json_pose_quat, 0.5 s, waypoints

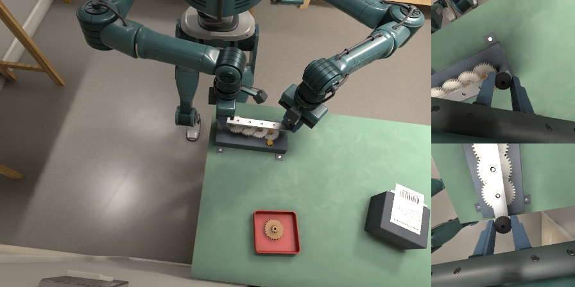R 441 24 107, 1 0 -100, 100 -2 1, 26. L 457 221 107, 1 0 -100, 68 74 1, 26. Base. Camera 820 -14 735, -42 3 -91, -3 100 5
{"right": {"position": [0.441, 0.024, 0.107], "rotation": [0.005, 0.714, 0.700, 0.002], "gripper": 0.026}, "left": {"position": [0.457, 0.221, 0.107], "rotation": [0.005, 0.364, 0.931, 0.001], "gripper": 0.026}, "base": [0.000, 0.000, 0.000]}

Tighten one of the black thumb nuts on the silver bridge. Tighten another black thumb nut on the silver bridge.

{"right": {"position": [0.440, 0.024, 0.109], "rotation": [0.005, 0.718, 0.696, 0.002], "gripper": 0.050}, "left": {"position": [0.457, 0.222, 0.109], "rotation": [0.005, 0.372, 0.928, 0.000], "gripper": 0.050}}
